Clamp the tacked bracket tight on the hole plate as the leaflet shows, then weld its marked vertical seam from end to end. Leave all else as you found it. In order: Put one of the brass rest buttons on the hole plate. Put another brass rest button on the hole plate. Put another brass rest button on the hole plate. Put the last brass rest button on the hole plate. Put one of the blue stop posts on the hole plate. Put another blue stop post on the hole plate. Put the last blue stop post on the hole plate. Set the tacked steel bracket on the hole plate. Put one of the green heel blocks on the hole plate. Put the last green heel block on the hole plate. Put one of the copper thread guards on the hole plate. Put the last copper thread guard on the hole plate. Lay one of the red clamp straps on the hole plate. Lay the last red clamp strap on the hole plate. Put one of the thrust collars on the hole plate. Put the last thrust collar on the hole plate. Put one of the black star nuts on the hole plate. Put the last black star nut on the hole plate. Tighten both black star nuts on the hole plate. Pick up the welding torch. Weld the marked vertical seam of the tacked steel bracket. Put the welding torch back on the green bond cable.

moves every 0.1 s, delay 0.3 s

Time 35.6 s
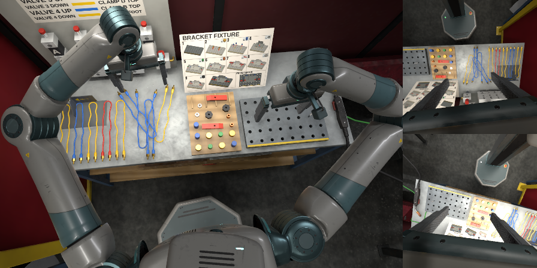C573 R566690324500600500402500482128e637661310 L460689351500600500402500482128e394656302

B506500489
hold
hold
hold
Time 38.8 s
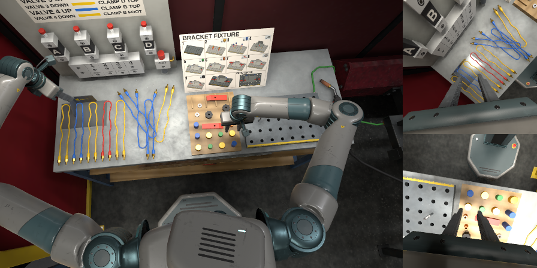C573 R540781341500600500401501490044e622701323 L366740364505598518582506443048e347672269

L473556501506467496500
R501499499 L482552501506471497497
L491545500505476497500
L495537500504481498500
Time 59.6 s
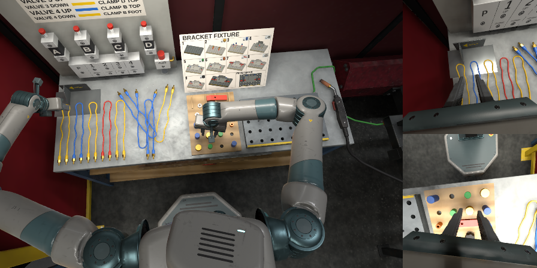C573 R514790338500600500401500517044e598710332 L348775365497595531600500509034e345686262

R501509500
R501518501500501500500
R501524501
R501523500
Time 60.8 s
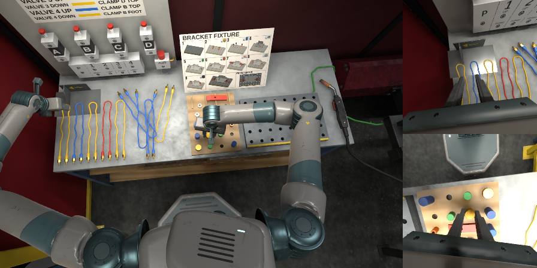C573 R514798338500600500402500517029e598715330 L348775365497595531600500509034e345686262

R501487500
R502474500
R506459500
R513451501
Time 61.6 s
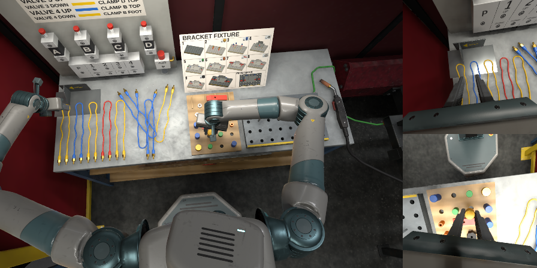C573 R516786339500600500402500517029e600709332 L348775365497595531600500509034e345686262

R568480516e554476476
R572487517
R573493518
R574496519
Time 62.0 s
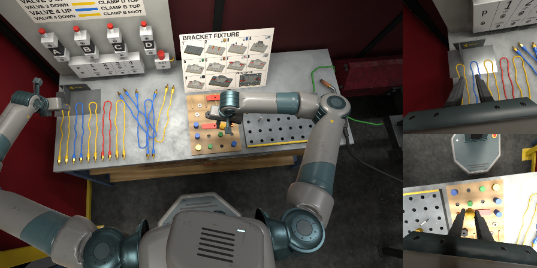C573 R531775343500600500402500517029e612700329 L348775365497595531600500509034e345686262

R574500519
R574502518
R573508518
R570513517
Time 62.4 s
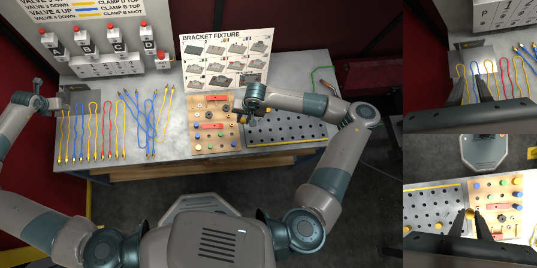C573 R554772349500600500402500517029e630695318 L348775365497595531600500509034e345686262

R561520515
R550526512
R535530507e508506489
R522531504
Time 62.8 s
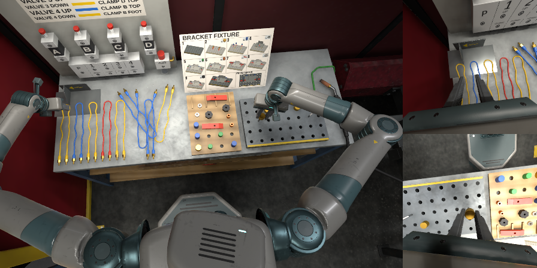C573 R576775354500600499402500517029e643693307 L348775365497595531600500509034e345686262

R511526501
R505520500
R502511500
R500506500
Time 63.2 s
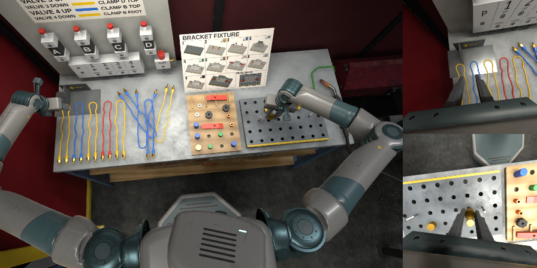C573 R587785357500600499402500517029e647694301 L348775365497595531600500509034e345686262

R500502499
hold
hold
hold
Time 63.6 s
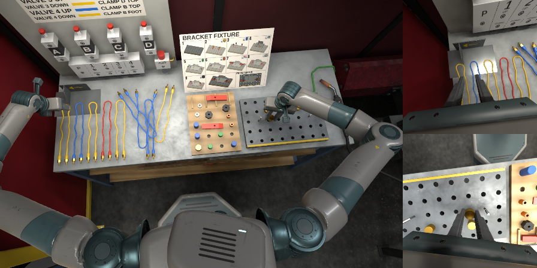C573 R588789357500600500402500517029e647696301 L348775365497595531600500509034e345686262

R500503499
R499508499
R499512499
R500513499
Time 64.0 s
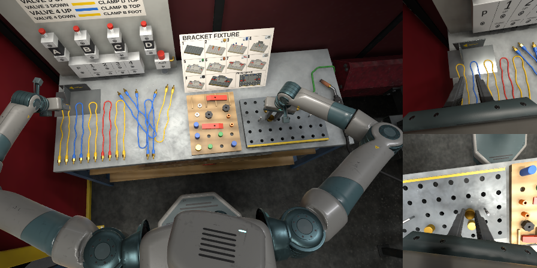C573 R588789357500600500402500517029e647696301 L348775365497595531600500509034e345686262

R501512500
R501512499
R501508499
hold
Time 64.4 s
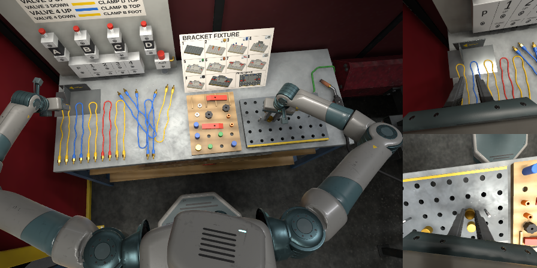C573 R587793357500600500402500517029e646698302 L348775365497595531600500509034e345686262

R500501499
hold
hold
R500502499500500500514
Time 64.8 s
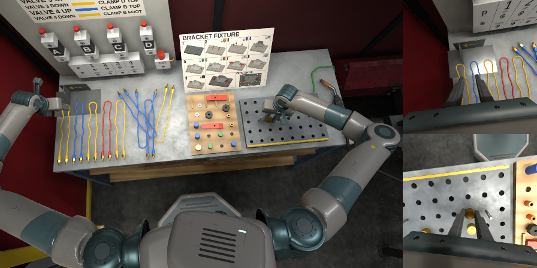C573 R588795357500600500402500517029e646699302 L348775365497595531600500509034e345686262

R500502499500500500509
hold
hold
R501492499
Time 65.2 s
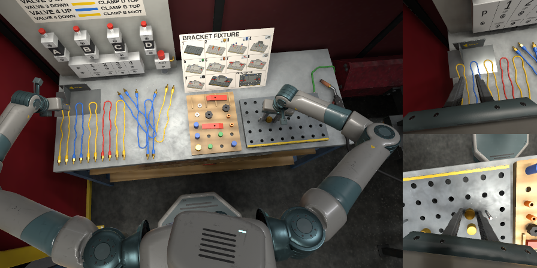C573 R587796357500600500402500517043e646699302 L348775365497595531600500509034e345686262

R501480499
R500467499
R499457499
R496456497
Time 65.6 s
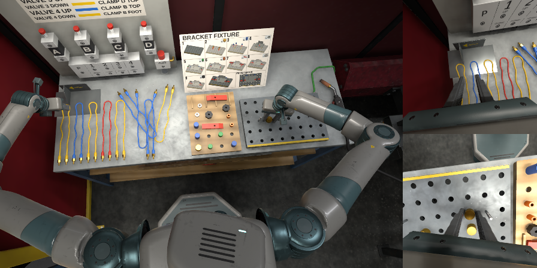C573 R587795357500600500402500517038e646700302 L348775365497595531600500509034e345686262

R489461494
R478471490
R465482484e489494515
R452490480500500500503e481500522
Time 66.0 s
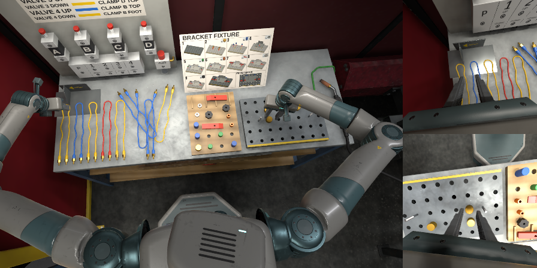C573 R587783357500600500402500518038e648695301 L348775365497595531600500509034e345686262

R442496475
R436498472
R433499471
R432499471
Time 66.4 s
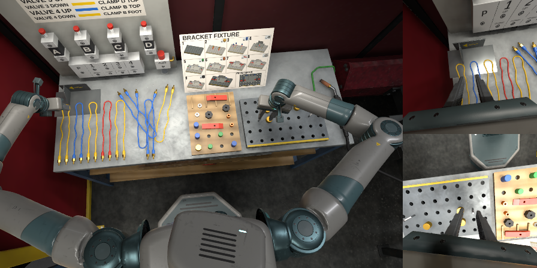C573 R576777353500600500402500518041e645693304 L348775365497595531600500509034e345686262

R432500471
R432500471
R432499470
R432499470e442512533
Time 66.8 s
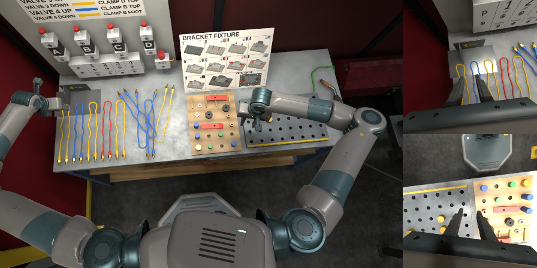C573 R554777344501600500402501518041e635696314 L348775365497595531600500509034e345686262

R432499470
R434500471
R435499472
R441500474500499501503
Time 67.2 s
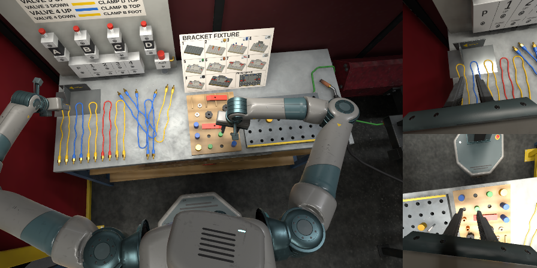C573 R533777336501600500402501518041e619701325 L348775365497595531600500509034e345686262

R448502477
R458508481
R469516486
R480524490
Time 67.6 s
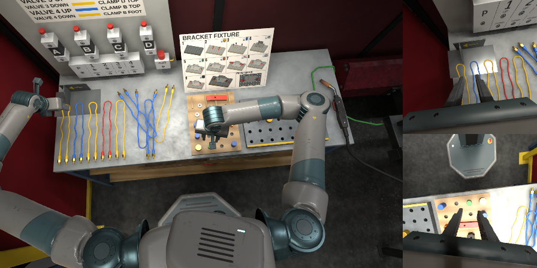C573 R512777327501600500402501517044e599705333 L348775365497595531600500509034e345686262

R489529494
R495528496
R499522499
R500515499
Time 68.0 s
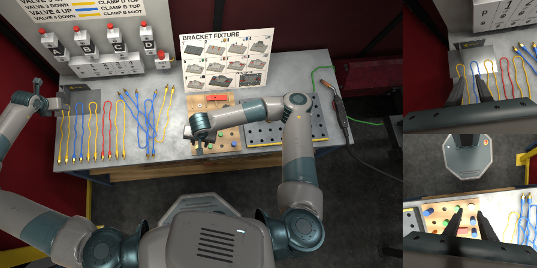C573 R502782323500600500401500517044e587709335 L348775365497595531600500509034e345686262

hold
R501503499
hold
hold
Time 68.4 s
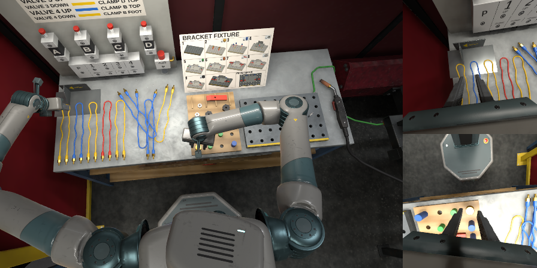C573 R501790323500600500401500517044e585715334 L348775365497595531600500509034e345686262

hold
R501508500
R501516500
R501523500
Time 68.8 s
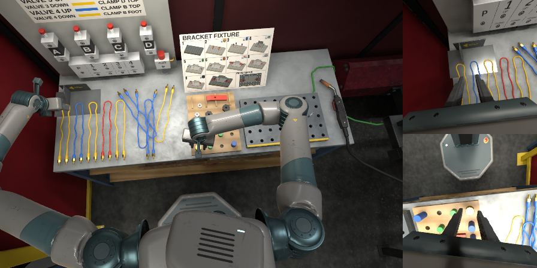C573 R501790323500600500401500517044e585715334 L348775365497595531600500509034e345686262

R501522500
R501516499
hold
hold
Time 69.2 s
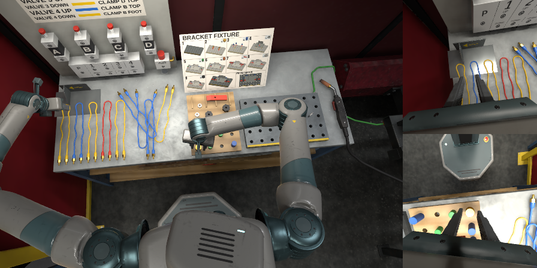C573 R501795323500600500401500517044e585717333 L348775365497595531600500509034e345686262

R501500499500500500460
R501499499500501500460
R501499499500500500460
R501499499500500500490
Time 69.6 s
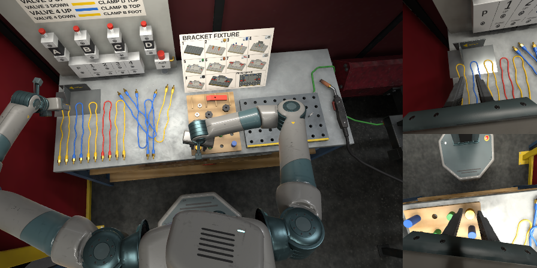C573 R501798323500600500401500517042e585719332 L348775365497595531600500509034e345686262

R501497499500500500490
R501487499500500500490
R502476500
R508467502
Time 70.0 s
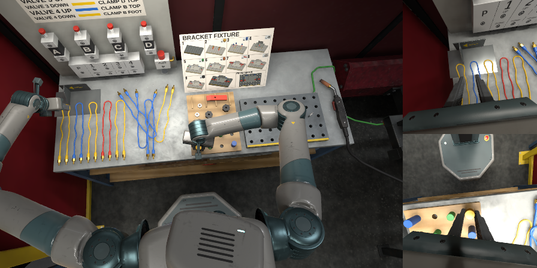C573 R501798323500600500401500517029e585719332 L348775365497595531600500509034e345686262

R517465505
R533467509
R548471514
R560478517
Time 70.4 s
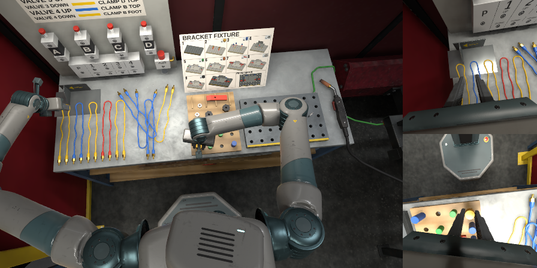C573 R502791324500600500401500517029e586716333 L348775365497595531600500509034e345686262

R567484519
R571491520
R572495521
R573497521
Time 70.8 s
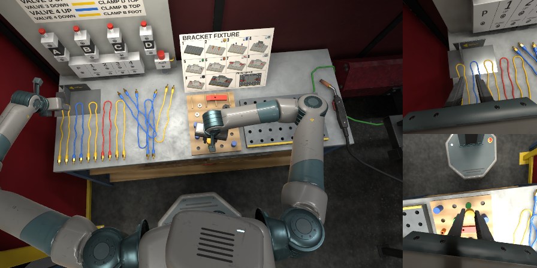C573 R517783328500600500401500517029e599709332 L348775365497595531600500509034e345686262

R573498521e558481467
R573498521e555481465
R573499521e550482464
R573499521e547485462
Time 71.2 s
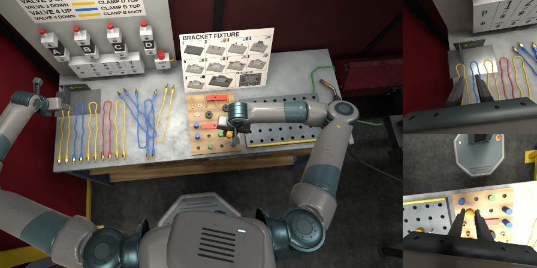C573 R542781336500600500401500517029e625702321 L348775365497595531600500509034e345686262

R573499521e543485462
R574499521e539486462
R573499521501501499500e535485464
R573499521
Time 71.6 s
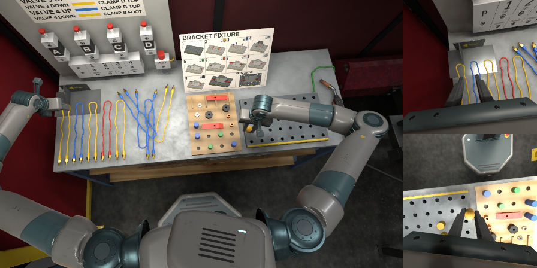C573 R562781341500600499401500517029e637697312 L348775365497595531600500509034e345686262

R573498522
R573499522
R573499522
R570501520
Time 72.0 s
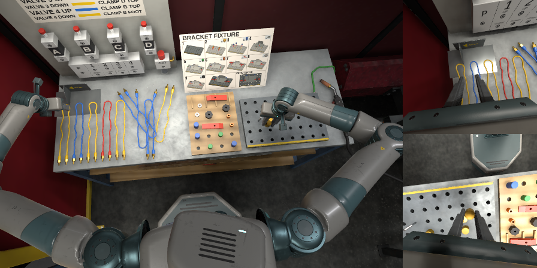C573 R587781349500600500402500517029e651692297 L348775365497595531600500509034e345686262

R567502519
R559505516
R551507514
R538510511
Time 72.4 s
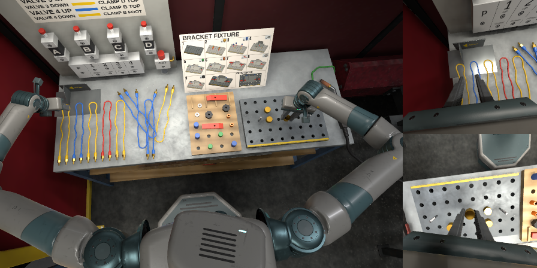C573 R609782356500600500402500518029e657690289 L348775365497595531600500509034e345686262

R528513507
R516514504
R508513501
R503509500
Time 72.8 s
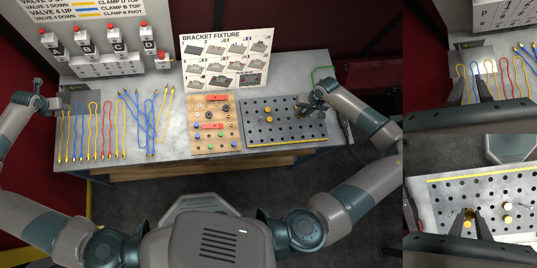C573 R622784360500600500402500518029e658690287 L348775365497595531600500509034e345686262

R501505499
hold
R500500499
hold
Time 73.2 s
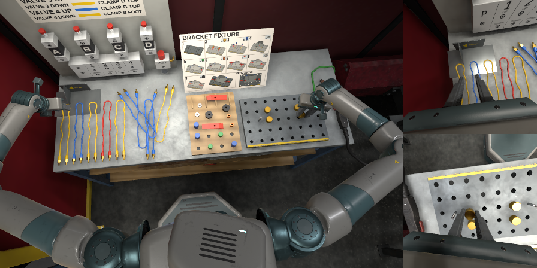C573 R625789360501600500402501518029e658692287 L348775365497595531600500509034e345686262

hold
hold
hold
R499499499
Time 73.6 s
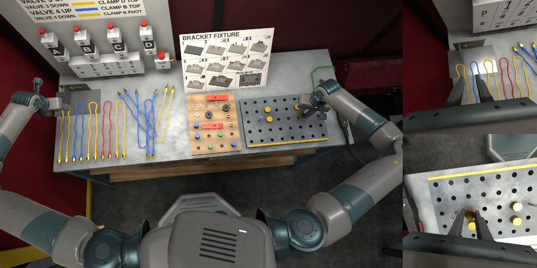C573 R625789360501600500402501518029e658692287 L348775365497595531600500509034e345686262

hold
hold
hold
R499502499
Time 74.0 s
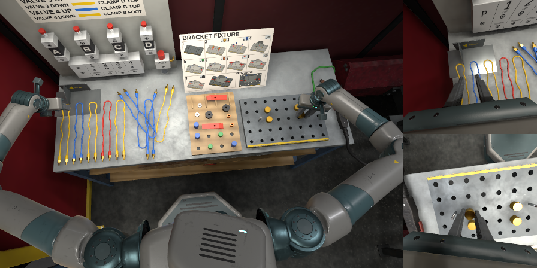C573 R625789360501600500402501518029e658692287 L348775365497595531600500509034e345686262

R499507499
R499510500e496502506
R500512500
R500512500
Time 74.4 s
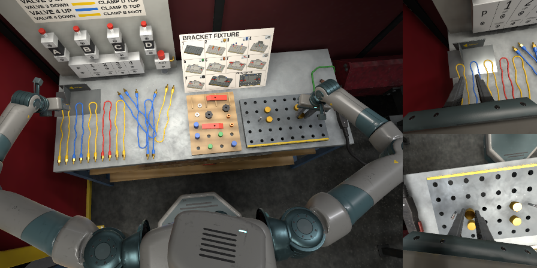C573 R625790360501600500402501518029e657692287 L348775365497595531600500509034e345686262

R500512499
hold
hold
hold
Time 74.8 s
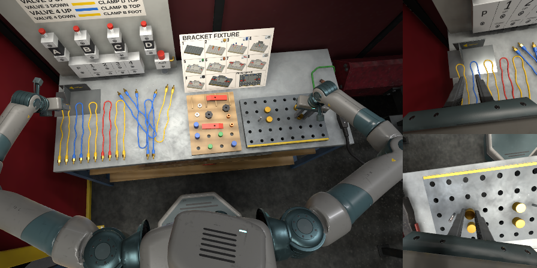C573 R625794361501600500402501518029e657693288 L348775365497595531600500509034e345686262

R500501499500500501515
R500501499500500501509
hold
hold
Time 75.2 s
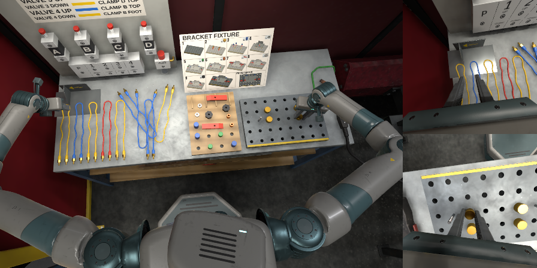C573 R625795361501600500402501518029e656694289 L348775365497595531600500509034e345686262

R500497498
R500486498
R499472499
R497459498
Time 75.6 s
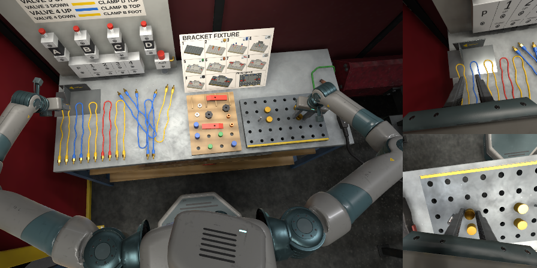C573 R625796361500600500402500518038e656694289 L348775365497595531600500509034e345686262

R492453496
R483456491
R473463487
R459475482
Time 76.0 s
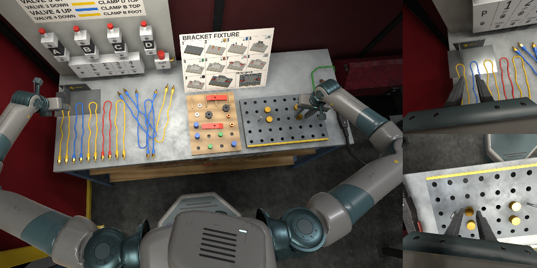C573 R624787360500600501402500518038e657691287 L348775365497595531600500509034e345686262

R447486477
R438494472e490501517
R432497470499499500500
R430498469
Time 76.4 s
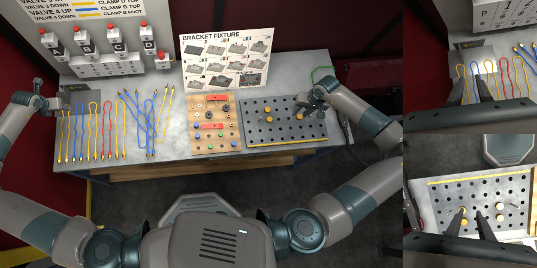C573 R615776357500600501402500518038e659688286 L348775365497595531600500509034e345686262

R429498469
R429499468
R429500468
R429499468e468512538
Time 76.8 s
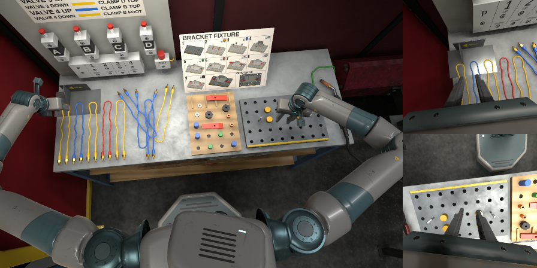C573 R594775348501600500401501517038e656688291 L348775365497595531600500509034e345686262

R429499468e463512541
R431500468e458513542
R434501470
R442506473
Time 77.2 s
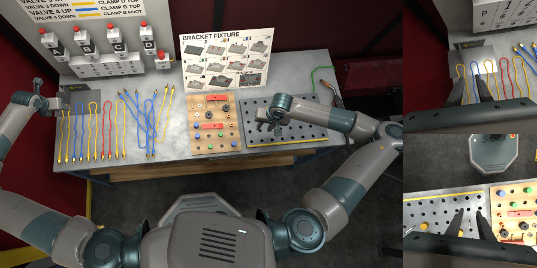C573 R572775339501600500401501517038e648692301 L348775365497595531600500509034e345686262

R451511478
R465518483
R478523489
R489523494
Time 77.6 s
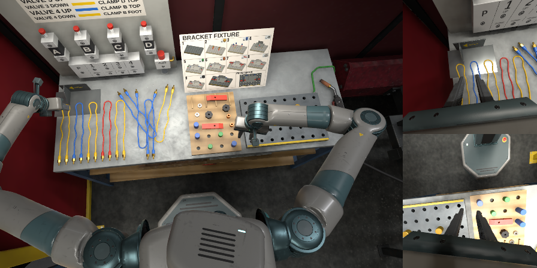C573 R549777329501600500401501517038e632698316 L348775365497595531600500509034e345686262

R496519497
hold
hold
hold
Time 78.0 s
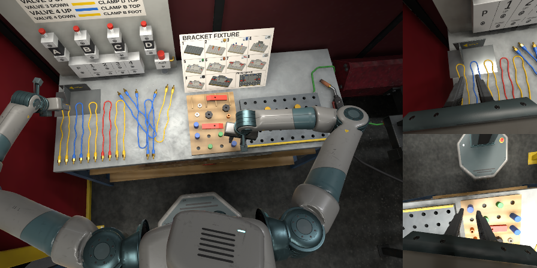C573 R543784327500600500401501517038e627704319 L348775365497595531600500509034e345686262

hold
R501500499
hold
hold
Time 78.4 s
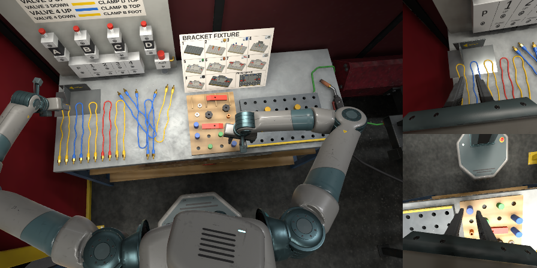C573 R543785327500600500401500517038e627705319 L348775365497595531600500509034e345686262

R502500499
hold
hold
R501500499
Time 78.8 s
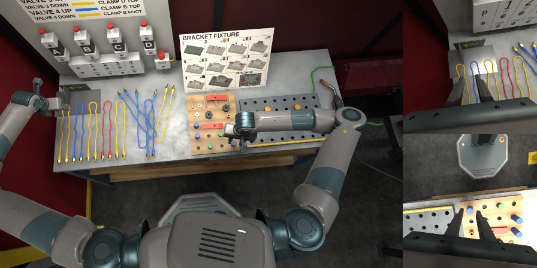C573 R543785327500600500401500517038e627705318 L348775365497595531600500509034e345686262

hold
hold
R500509500
R500518501
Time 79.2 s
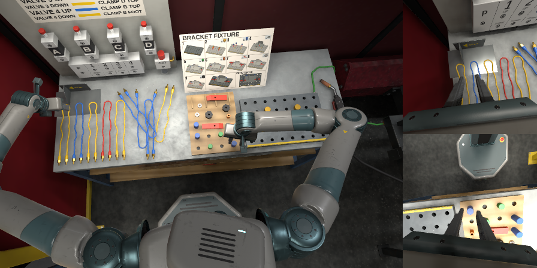C573 R544786327500600500401500517038e627705318 L348775365497595531600500509034e345686262

R500525500
R501524500
R501517500
hold
